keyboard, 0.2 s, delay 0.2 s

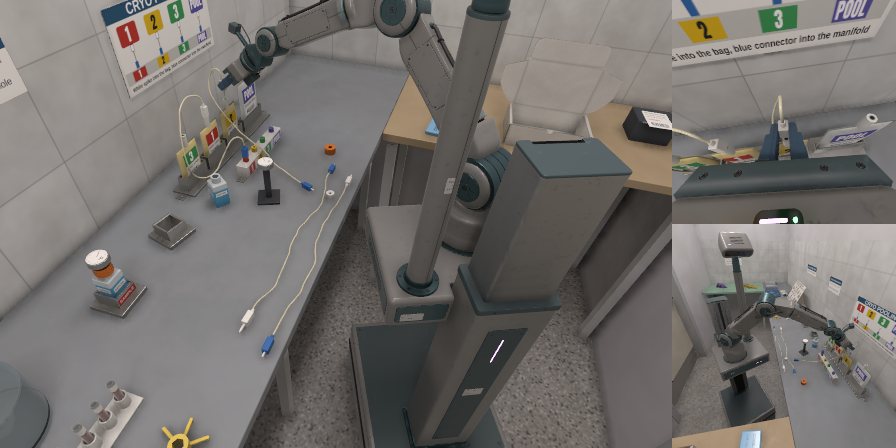R -306 510 1120, -71 64 29, 38 0 92, 13. Base. Camera 711, 2 69 73, 100 -3 0

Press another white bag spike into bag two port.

> f5 x13
